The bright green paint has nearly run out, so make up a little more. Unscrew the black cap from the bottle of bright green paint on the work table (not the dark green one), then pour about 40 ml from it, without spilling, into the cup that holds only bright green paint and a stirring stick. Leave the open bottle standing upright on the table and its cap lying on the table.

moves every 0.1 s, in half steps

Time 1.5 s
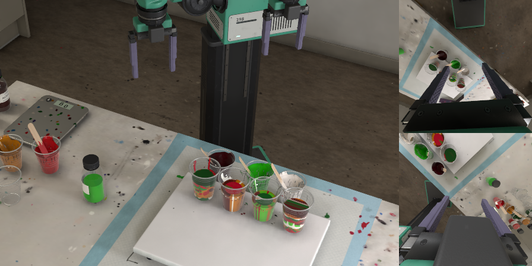C540 R479726580500600500406500467080e455681649 L557723602500600500594500533080e608676655

R502498504 L502498504
R495502498498502501500 L502498504500520500500
R482508489495506503500 L501498502500552500500
R466518474489512505500 L501500502500574500500
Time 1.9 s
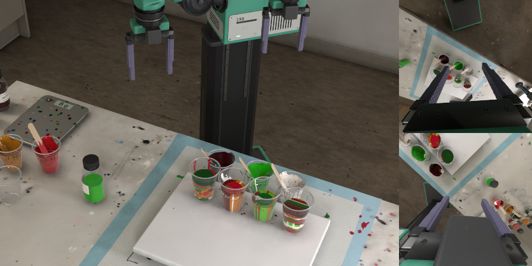C540 R476728578499600498405498470080e455681649 L557723602500600500600500509080e608678654

R448530460483520506500 L501500502498580501500e507514488
R439538455477524508500 L502500504498580501500
R438542456476526509500 L502498504500580500500
R443542463476528509500 L502498504500580500500
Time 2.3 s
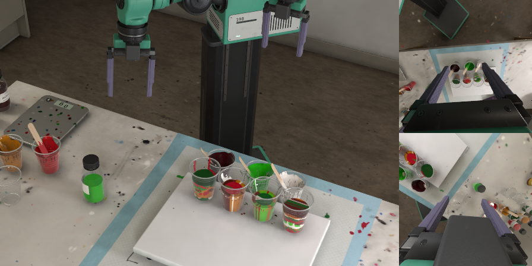C540 R463737568492598484401490488080e452685650 L557723602500600500587500451080e610681651

R449544466475528512500e495502513 L502498504500580500500e499514489
R458544471475526512500e499496516 L502500504499580498500
R463544478474526510500 L502500504500580500500
R468544484474528510500 L502498504500580500500e498510492
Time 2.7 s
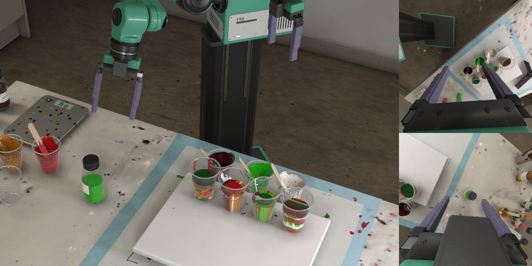C540 R454747562480593470402482511080e451685653 L557723602500600500544500410080e611685649

R473546489474528510500 L501498502500580500500e498500501
R478548495476528509500 L501498502500580500500
R485548500476528509500 L502498504498580501500e499500498
R491548504476526509500 L502500504498580501500e499496503
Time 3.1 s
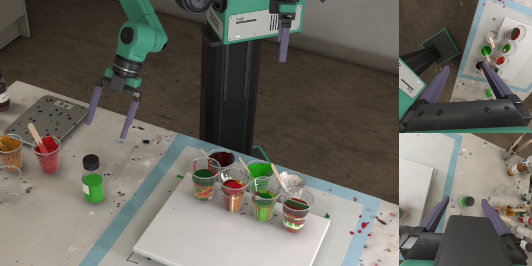C540 R449756561468586461407480531080e452683654 L556723602500600500494500400080e611685649

R495548509476526509500 L504498503499580498500
R500550513476526509500 L502498504500580500500e497500499
R503552516476526509500 L501500502500580500500e498496501
R506552517476526509500 L501500502498580501500
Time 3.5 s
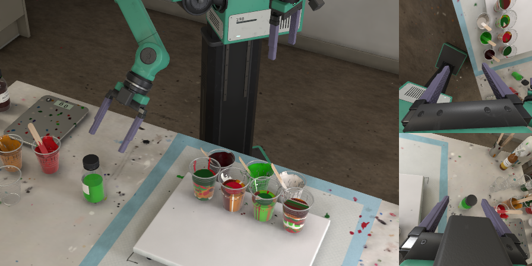C540 R449769563452574454418481554080e451685650 L557723602500600500433500426080e611685649

R507550519475528507500 L502498504498580501500e500500500
R509550520475528507500 L502498504500580500500
R509550520476526509500 L502498504500580500500e496502497
R507552521476526509500 L501500502500580500500e496496502
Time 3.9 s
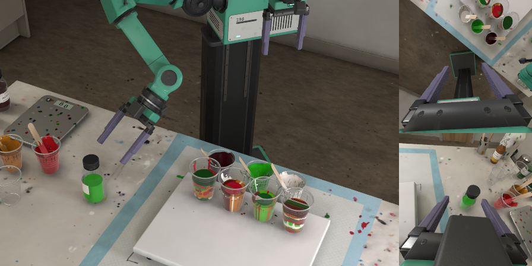C540 R450779566440564453430486570080e448698642 L557723602500600500405500469080e611686649

R506552517476526509500 L501498502500580500500
R504550514476526509500 L502498504500580500500e498496501
R497548512476526509500 L502500504500578500500e499494503
R493540514482522508500 L502498504498558501500
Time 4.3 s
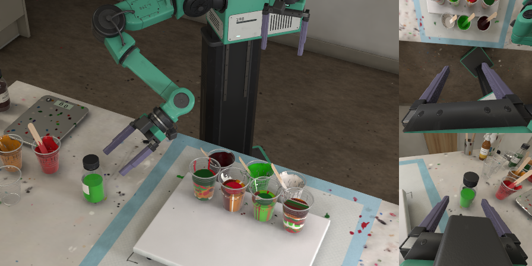C540 R450791570426551457448497586080e445729641 L557723602500600500406500533080e611684649

R498526510487514506500 L502498504498528501500
R502514504493506503500
R503504501496502502500
hold
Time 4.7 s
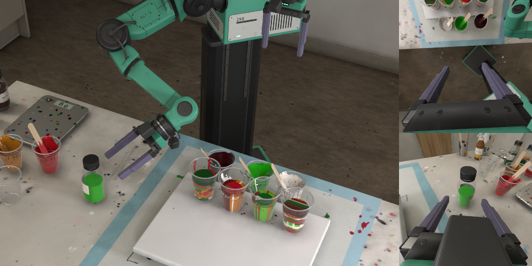C540 R450794570422547458453500588080e447741643 L557723602500600500408500539080e611685649

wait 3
L502498504
R502496504 L503498505
hold
hold
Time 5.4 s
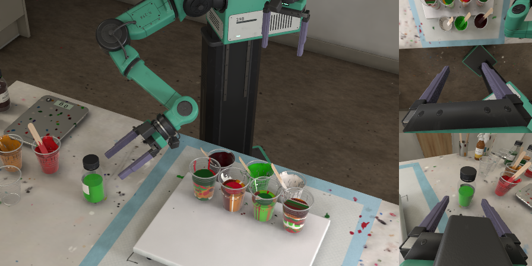C540 R451794570422547458452500588080e447741643 L557723602500600500408500539080e611685649

L502498504
hold
R499498503
R493502499
R481506493
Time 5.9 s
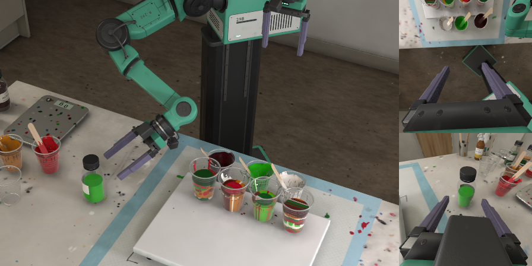C540 R449795570423547458452500588080e447740643 L557723602500600500408500539080e611685649

R466514485
R455522479
R451528475
R451528475
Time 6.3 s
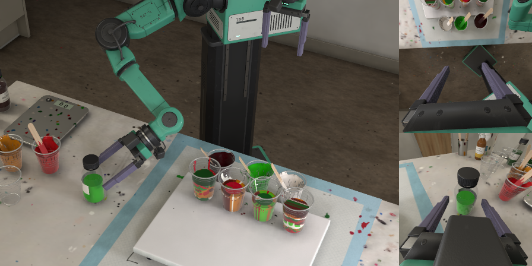C540 R439800564422547458453500588080e447740643 L557723602500600500408500539080e611685649

R457524478
R466518483
R480510490
R489504496
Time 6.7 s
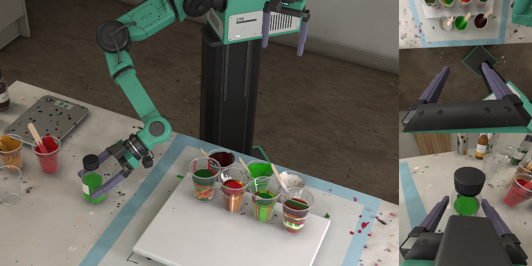C540 R433804561422547458453500588080e447742643 L557723602500600500408500539080e612685649

hold
hold
R501498502
R501498502500500500460
R501498502500500500460
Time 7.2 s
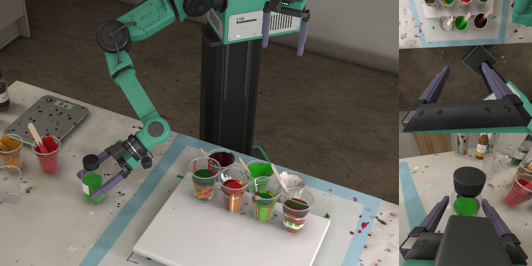C540 R432804561422547458452500588080e447742643 L557723602500600500408500539080e612685649

R501498502500500500460
R501496502500500500460
R501496502500500500460
R501496502500500500490
R501496502498500501490
